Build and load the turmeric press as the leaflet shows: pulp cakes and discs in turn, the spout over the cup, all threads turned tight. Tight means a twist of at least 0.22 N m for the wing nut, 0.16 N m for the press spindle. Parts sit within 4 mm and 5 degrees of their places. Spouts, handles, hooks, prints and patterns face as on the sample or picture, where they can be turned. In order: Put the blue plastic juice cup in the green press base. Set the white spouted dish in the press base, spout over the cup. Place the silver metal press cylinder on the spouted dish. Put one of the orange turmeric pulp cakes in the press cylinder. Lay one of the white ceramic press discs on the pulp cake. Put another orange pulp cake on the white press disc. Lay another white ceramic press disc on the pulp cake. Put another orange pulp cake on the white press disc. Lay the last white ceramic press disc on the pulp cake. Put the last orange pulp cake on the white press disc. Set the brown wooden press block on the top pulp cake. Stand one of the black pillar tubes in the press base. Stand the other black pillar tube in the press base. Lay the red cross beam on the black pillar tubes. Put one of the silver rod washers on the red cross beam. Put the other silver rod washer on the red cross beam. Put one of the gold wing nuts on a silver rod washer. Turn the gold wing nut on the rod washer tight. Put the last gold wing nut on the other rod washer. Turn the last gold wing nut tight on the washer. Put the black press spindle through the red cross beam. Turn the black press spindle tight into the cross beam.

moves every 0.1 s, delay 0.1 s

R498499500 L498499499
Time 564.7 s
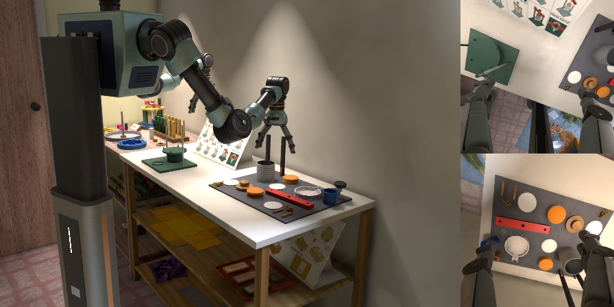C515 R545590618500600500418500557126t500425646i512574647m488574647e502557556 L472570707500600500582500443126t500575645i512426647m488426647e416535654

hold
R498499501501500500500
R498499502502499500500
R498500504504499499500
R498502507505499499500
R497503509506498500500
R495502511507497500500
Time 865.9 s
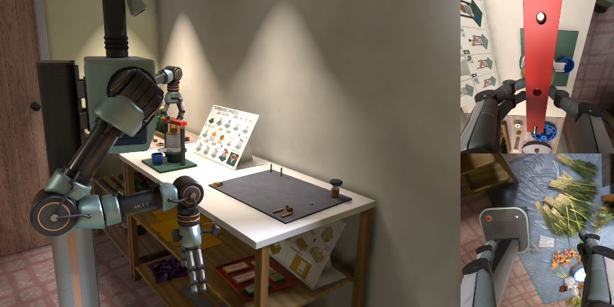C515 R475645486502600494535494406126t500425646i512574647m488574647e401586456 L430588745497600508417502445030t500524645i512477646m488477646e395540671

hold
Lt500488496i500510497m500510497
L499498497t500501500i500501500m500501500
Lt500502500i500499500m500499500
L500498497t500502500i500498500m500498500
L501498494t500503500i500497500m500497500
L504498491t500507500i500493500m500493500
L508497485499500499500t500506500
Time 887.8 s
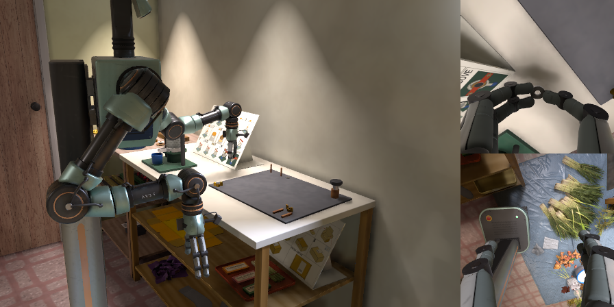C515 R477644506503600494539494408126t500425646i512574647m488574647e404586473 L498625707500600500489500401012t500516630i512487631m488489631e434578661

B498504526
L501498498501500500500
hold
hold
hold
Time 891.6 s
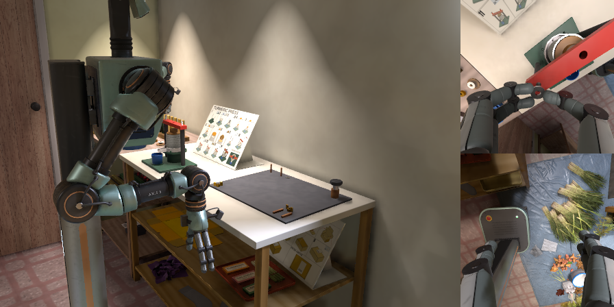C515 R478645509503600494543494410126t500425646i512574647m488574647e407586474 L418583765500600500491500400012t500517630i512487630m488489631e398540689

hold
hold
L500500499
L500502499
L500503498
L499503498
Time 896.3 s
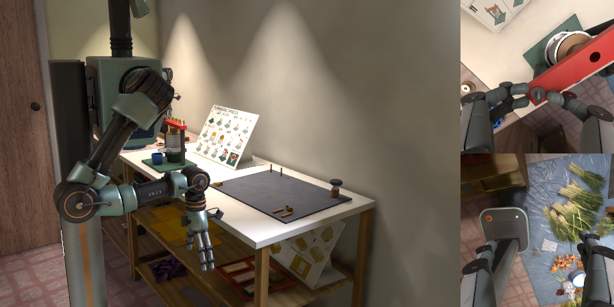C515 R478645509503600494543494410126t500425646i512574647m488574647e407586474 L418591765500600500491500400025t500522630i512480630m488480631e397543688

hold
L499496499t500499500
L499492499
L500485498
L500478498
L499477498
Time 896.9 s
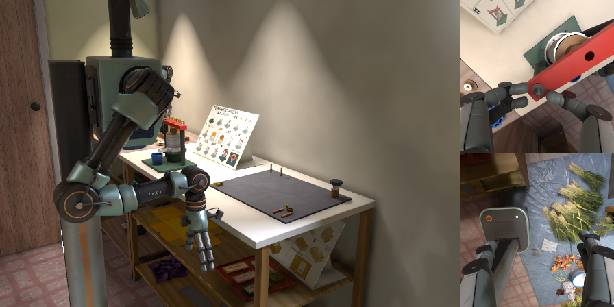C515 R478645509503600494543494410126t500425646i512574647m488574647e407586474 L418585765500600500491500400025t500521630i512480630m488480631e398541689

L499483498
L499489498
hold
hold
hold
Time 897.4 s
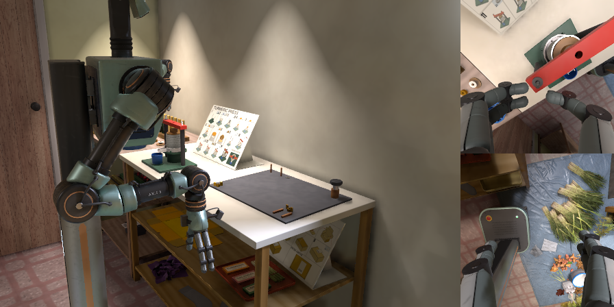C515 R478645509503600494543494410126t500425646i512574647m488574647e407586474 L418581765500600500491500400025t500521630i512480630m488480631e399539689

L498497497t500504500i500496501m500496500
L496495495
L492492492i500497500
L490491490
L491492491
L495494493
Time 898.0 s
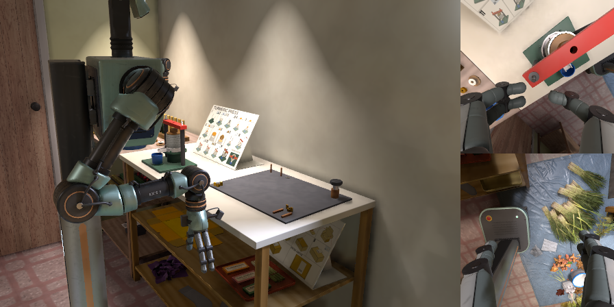C515 R478645509503600494543494410126t500425646i512574647m488574647e407586474 L414578762500600500491500400032t500525630i512477630m488476631e390540689

L498496496
hold
hold
hold
hold
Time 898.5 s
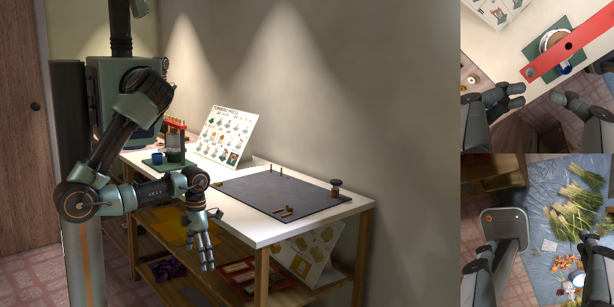C515 R478645509503600494543494410126t500425646i512574647m488574647e407586474 L414577761500600500491500400032t500525630i512476630m488476631e389539689

B500500495
B501500485
B501500474
B501501464
B501501455
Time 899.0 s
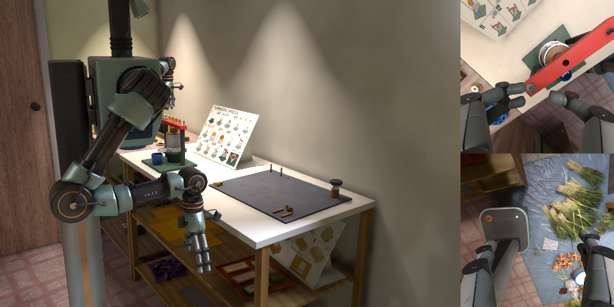C515 R475645505502600494537494407126t500425646i512574647m488574647e402586474 L429577760500600500484500401032t500525630i512476630m488476631e399539690

B502501446
B502501438
B502501433
B502501428
B503501422
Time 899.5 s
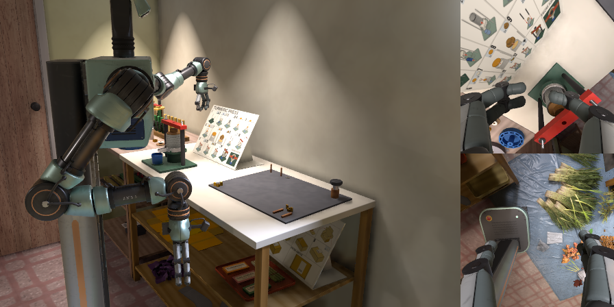C515 R464645491501600494514494401126t500425646i512574647m488574647e385586478 L478577751500600500462500408032t500525630i512476630m488476631e433539689

B503501420
B503501419
B502502418
B502502421
B502501425
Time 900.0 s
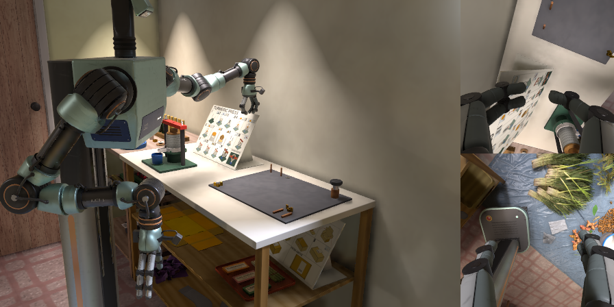C515 R447645480499600494487494401126t500425646i512574647m488574647e370586487 L531577726500600500438500421032t500525630i512476630m488476631e466539680

B503501431
B502501437
B502501444
B502501453
B501501462
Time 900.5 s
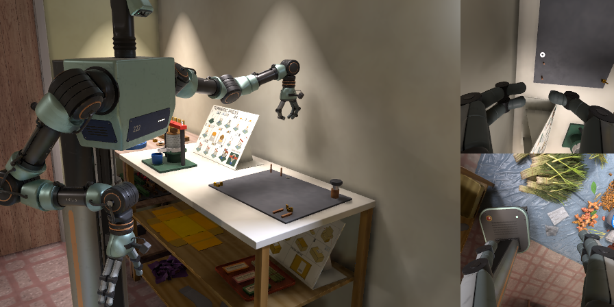C515 R430645473498600494463494407126t500425646i512574647m488574647e355586501 L572577690500600500421500439032t500525630i512476630m488476631e502539660

B501500471
B500500482
hold
hold
hold
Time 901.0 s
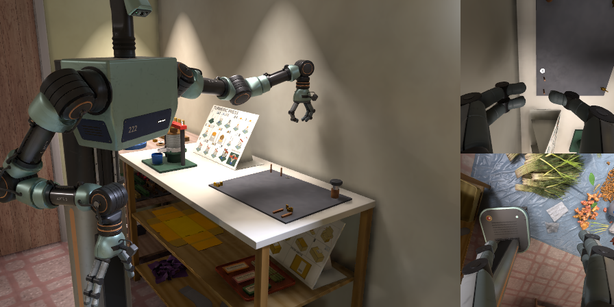C515 R425645472498600494457494410126t500425646i512574647m488574647e353586505 L581577680500600500417500444032t500525630i512476630m488476631e508539654

hold
hold
hold
L497504499
L496512500
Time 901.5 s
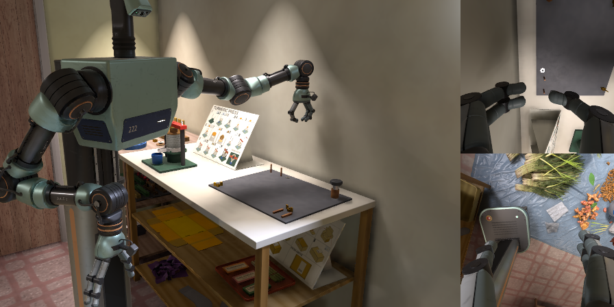C515 R425645472497600494457494410126t500425646i512574647m488574647e353586505 L580578681500600500417500444032t500525630i512476630m488476631e508540655

L494524501
L492534502
L490544502
L490551502500499500500
L490553502
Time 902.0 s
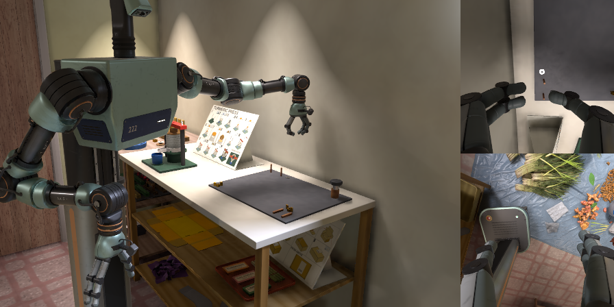C515 R425645472498600494457494410126t500425646i512574647m488574647e353586505 L577595682500600500417500444032t500525630i512476630m488476631e501542660

L489554501
L489555502
L489553502500499499500
L490548501
L492540501
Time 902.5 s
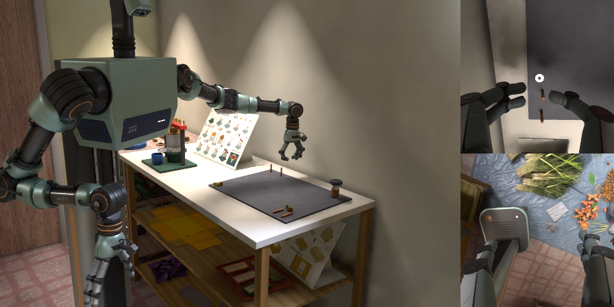C515 R425645472498600494457494410126t500425646i512574647m488574647e353586505 L571627683500600500418500442032t500525630i512476630m488476631e497553658

L494527500
L496514500501500500500
L498506500
L499502500
hold
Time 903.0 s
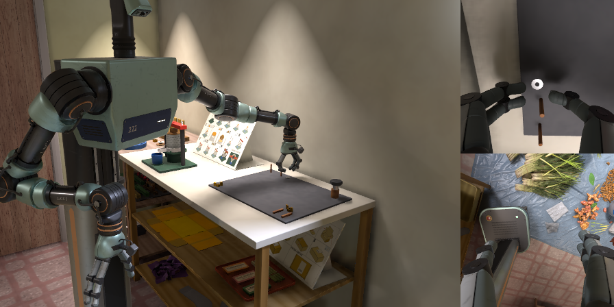C515 R425645472498600494457494410126t500425646i512574647m488574647e353586505 L570636684500600500418500442032t500525630i512476630m488476631e498558655

hold
hold
L499502499
L499507499
L499513499
L499517499
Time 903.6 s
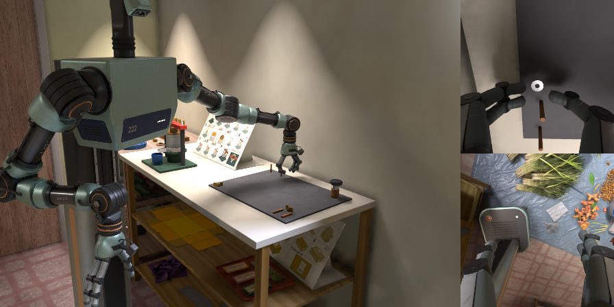C515 R425645472498600494457494410126t500425646i512574647m488574647e353586505 L570639684500600500418500442032t500525630i512476630m488476631e499560653

L499514499
L499508499500500500500
hold
L499500499
hold
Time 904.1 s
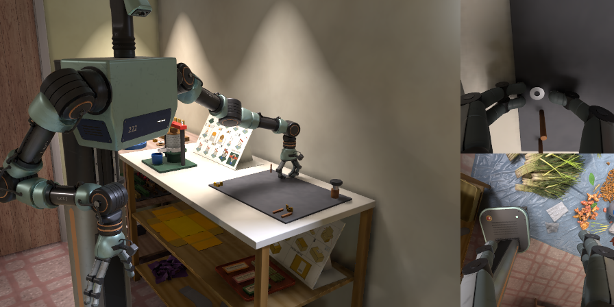C515 R425645472498600494457494410126t500425646i512574647m488574647e353586505 L570644683500600500418500442032t500525630i512476630m488476631e502562650

hold
Lt500493500i500505500m500505500
hold
Li500505500m500505500
Li500505500m500505500
Li500505500m500505500
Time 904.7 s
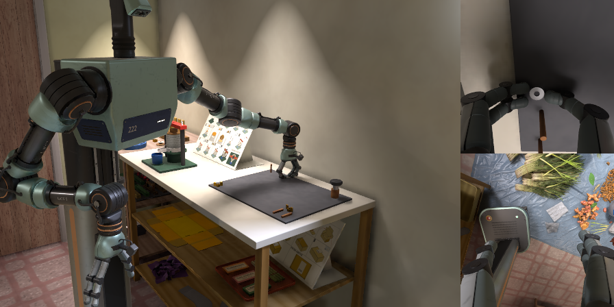C515 R425645472498600494457494410126t500425646i512574647m488574647e353586505 L570644683500600500418500442020t500518629i512482630m488481630e502562650

Lt500499500i500505500m500505500
Lt500497500i500505500m500505500
Lt500497500i500505500m500505500
Lt500501500i500500501m500505500
Lt500500499i500501499m500501499
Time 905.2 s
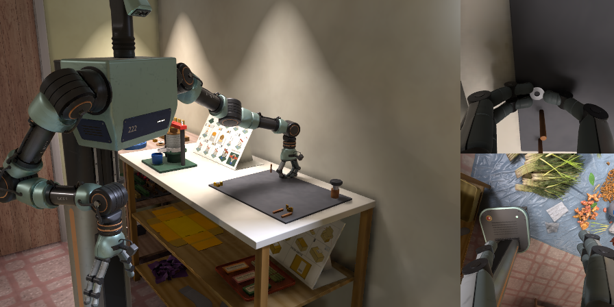C515 R425645472498600494457494410126t500425646i512574647m488574647e353586505 L570644683500600500418500442014t500517630i512487631m488487631e502562650

Lt500497498i500502498m500502498
hold
L499498500t500496499i500503499m500502499
L499495500
L499492500
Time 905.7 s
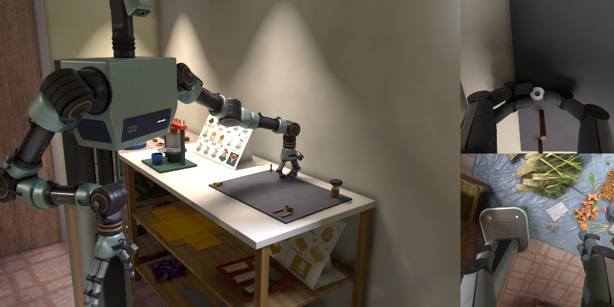C515 R425645472498600494457494410126t500425646i512574647m488574647e353586505 L570643683500600500418500442013t500517629i512487631m488487630e501562650

L499490500
L499490499
L499490499
L499492499
L499495499
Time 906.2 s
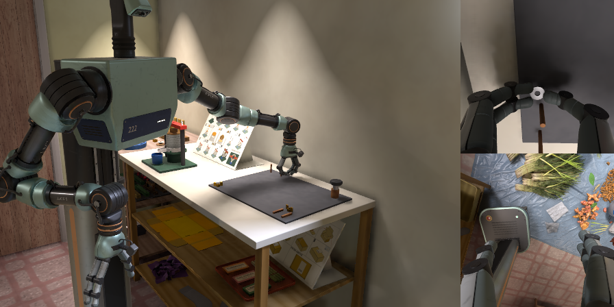C515 R425645472498600494457494410126t500425646i512574647m488574647e353586505 L570639683500600500418500442013t500517630i512487631m488487630e499560653

hold
hold
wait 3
L500499500
hold
hold
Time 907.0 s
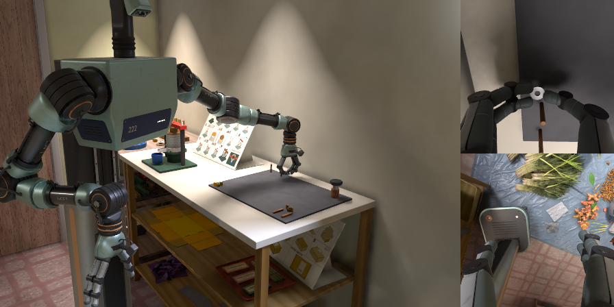C515 R425645472498600494457494410126t500425646i512574647m488574647e353586505 L570639684500600500418500442013t500517630i512487631m488487630e500560653

hold
L499495496
L500491491500499500500
L502485484500497500500
L503479477500495500500
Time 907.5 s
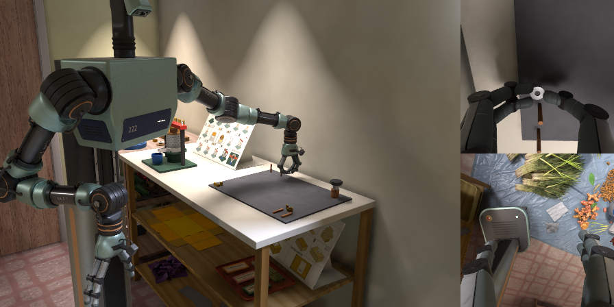C515 R425645472498600494457494410126t500425646i512574647m488574647e353586505 L571637681500600500419500441013t500517630i512487631m488487630e498559654

L504472468500494500500
L504468463499494500500
L505466460499494500500
L505466460500493500500
L506465459500493500500
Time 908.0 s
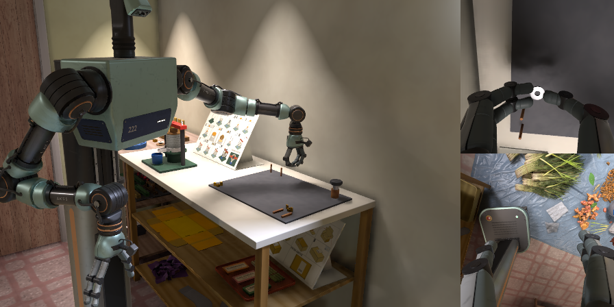C515 R425645472498600494457494410126t500425646i512574647m488574647e353586505 L574620661500600500427500432013t500517630i512487631m488487630e495552661

L505466460499493500500
L506466460499493500500
L505468462500493500500
L504471466500494500500
L503476472500495500500
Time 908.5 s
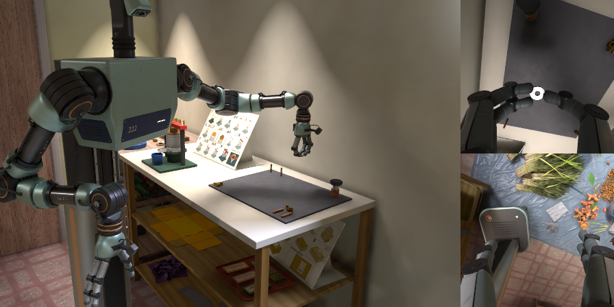C515 R425645472497600494457494410126t500425646i512574647m488574647e353586505 L577603641500600500436500423013t500517630i512487631m488487630e499554657

L502483479499497500500
L501490488499498500500
L500494495500499500500
L499497498
hold
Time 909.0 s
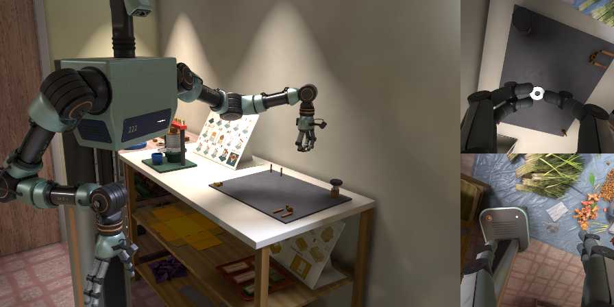C515 R425645472497600494457494410126t500425646i512574647m488574647e353586505 L578598635500600500439500421013t500517630i512487631m488487630e502556653

hold
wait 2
R499495500e500495500 L499494500e500495500
R499487500e500487500 L499486500e500487500
R499479499e500480500 L498477499e500480500
R499474499e500478499 L498472499e500476500
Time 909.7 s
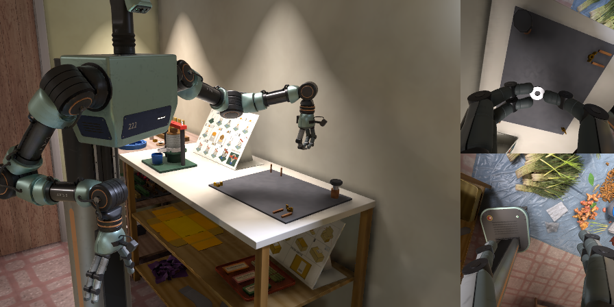C515 R425639472497600494457494410126t500425646i512574647m488574647e353582505 L578593635500600500439500421013t500517630i512487631m488487630e502552653

R499473499e500478499 L498472499e501476500
R498477500e500479499 L499476499e500478500
R498478500e500478500 L499477499e500479500
R499483499e500479501 L499482500e499481500
R499491499e501484501 L498489500e499487500
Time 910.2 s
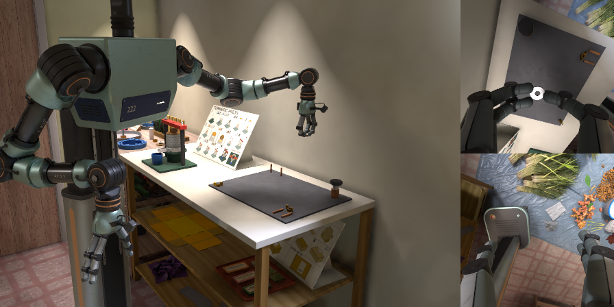C515 R425627472498600494457494410126t500425646i512574647m488574647e353570505 L578581635500600500439500421013t500517630i512487631m488487630e502540653

hold
L499499499
R499499500 L499499499
hold
hold
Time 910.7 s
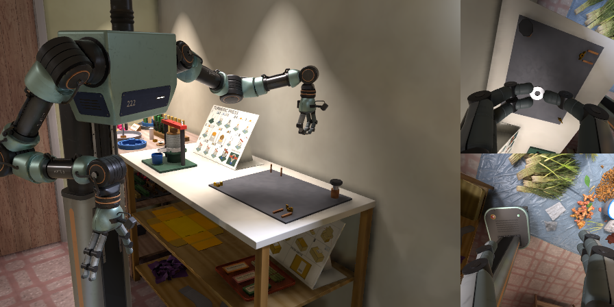C515 R425627472497600494457494410126t500425646i512574647m488574647e353568505 L578580635500600500439500421013t500517630i512487631m488487630e502538653

B500500503
B499500511
B497500523
B495499534
B494499543
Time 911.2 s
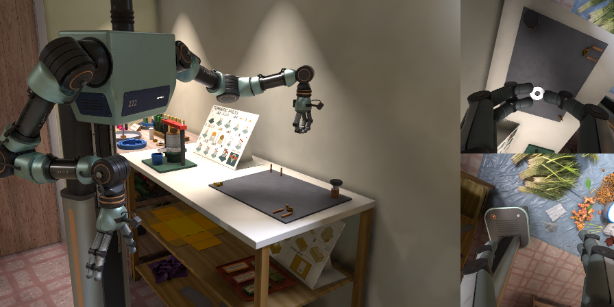C515 R429627474498600494463494407126t500425646i512574647m488574647e355568502 L572580645500600500443500418013t500517630i512487631m488487630e495538659

B493499552
B493499561
B492498566
B491498571
B490499577
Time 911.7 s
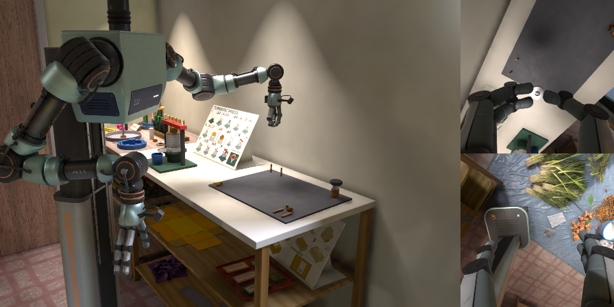C515 R442627480499600494485494401126t500425646i512574647m488574647e363568491 L542580680500600500464500407013t500517630i512487631m488487630e464538675

B491499579
B490498580
B490498580
B490498580
B491498575
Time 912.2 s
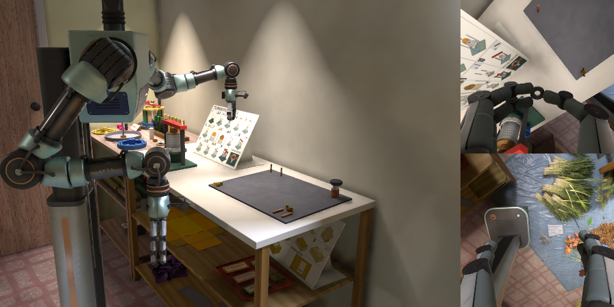C515 R456626494501600494515494401126t500425646i512574647m488574647e378568480 L493580713500600500493500400013t500517630i512487631m488487630e420538686

B491498570
B492499564
B493499557
B494499549
B495499540
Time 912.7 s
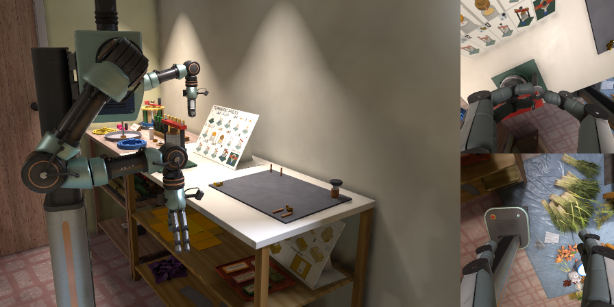C515 R464626506502600494537494407126t500425646i512574647m488574647e391568475 L449580728500600500516500401013t500517630i512487631m488487630e385538685

B496500530
B498500519
hold
hold
hold
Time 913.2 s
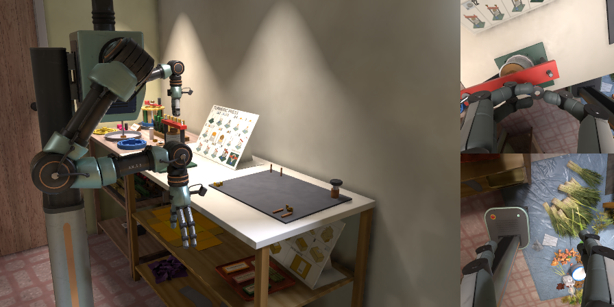C515 R466626510503600494543494410126t500425646i512574647m488574647e395568475 L437580730500600500522500402013t500517630i512487631m488487630e375538684

hold
hold
hold
L503498496
L508498493500499500500
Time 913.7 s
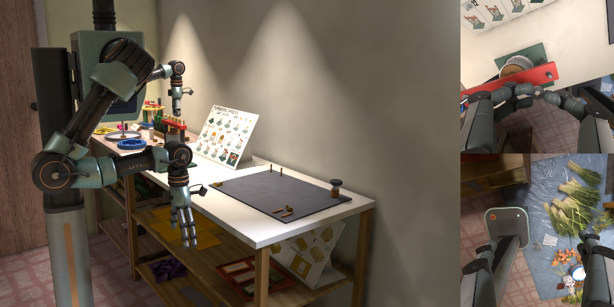C515 R466626510503600494542494410126t500425646i512574647m488574647e395568475 L438580730500600500522500402013t500517630i512487631m488487630e376539684

L513499490500498500500
L516501489500497500500
L510504492t500496497m500502500
L504506496501498500500
L499505498
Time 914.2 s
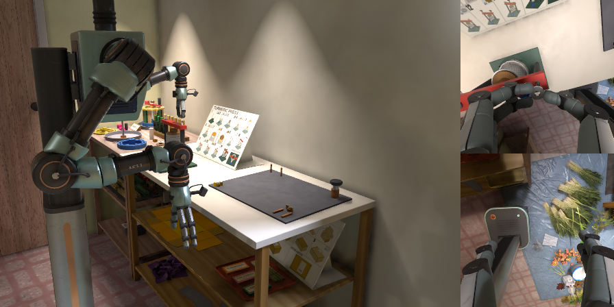C515 R466627510503600494542494410126t500425646i512574647m488574647e395568475 L444582727500600500525500403013t500517629i512486631m488487631e381543682

hold
L499499499
hold
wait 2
L500500498
L500502497
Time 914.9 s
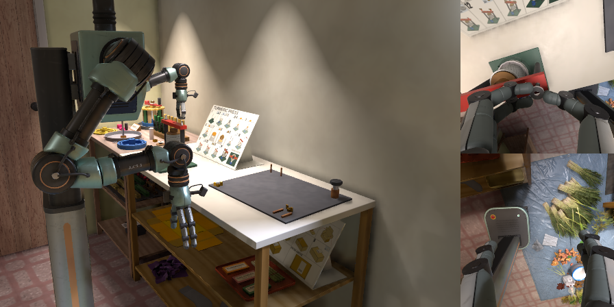C515 R466627510503600494542494410126t500425646i512574647m488574647e395568475 L444583727500600500526500403013t500517629i512486631m488487631e381544682

L499503497
L499503498
L500502499
hold
L499499499
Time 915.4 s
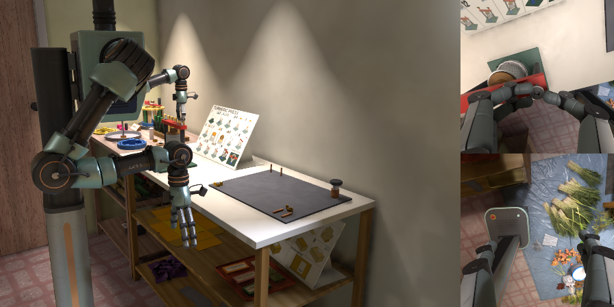C515 R466626510503600494542494410126t500425646i512574647m488574647e395568475 L444585726500600500526500403013t500517629i512486631m488487631e381545681

Lt500497499m500503498
hold
L499499498
hold
L500499497
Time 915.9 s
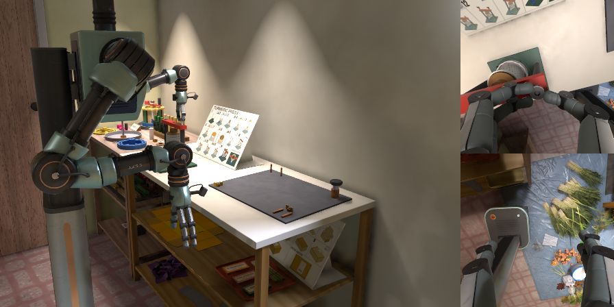C515 R466626510503600494542494410126t500425646i512574647m488574647e395568475 L443586726500600500526500403013t500517629i512487631m488487631e380545681

L501498498
hold
L501499499
L500499499
L499499499
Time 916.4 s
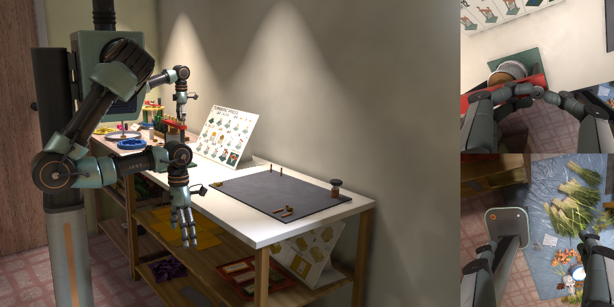C515 R466626510503600494542494410126t500425646i512574647m488574647e395568475 L444586726500600500526500403013t500517629i512486631m488487631e381545681

hold
hold
L499500498
hold
hold
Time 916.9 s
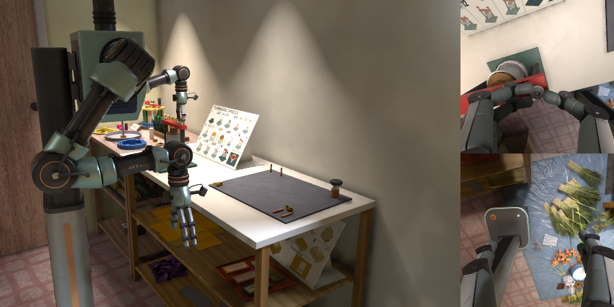C515 R466626510503600494542494410126t500425646i512574647m488574647e395568475 L444586726500600500526500403013t500517630i512486631m488487631e380545681

L500498499
hold
L500499498
L500501498
L499504498
L499506498
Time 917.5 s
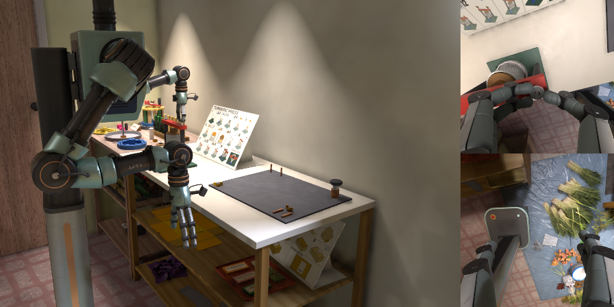C515 R466626510503600494542494410126t500425646i512574647m488574647e395568475 L444587726500600500526500403013t500517630i512486631m488487631e380545681

L500507499
L500506499
L500505498
hold
hold
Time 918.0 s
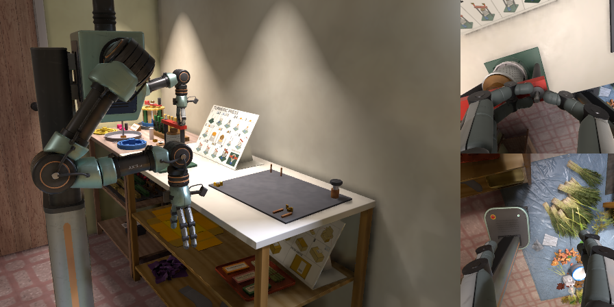C515 R466626510503600494542494410126t500425646i512574647m488574647e395568475 L444591726500600500526500403013t500517630i512486631m488487631e380547680

L500499499
hold
Lt500498499i500503499m500502499
Lt500499500i500501500m500501500
Lt500501500i500499500m500499500
Lt500502500i500498500m500498500
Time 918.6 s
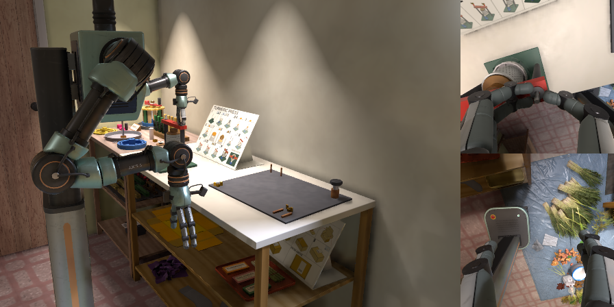C515 R466626510503600494542494410126t500425646i512574647m488574647e395568475 L444591726500600500526500403013t500517630i512486631m488487631e381547680

Lt500504500i500496500m500496500
Lt500505500i500493500m500493500
hold
Lt500502500
hold
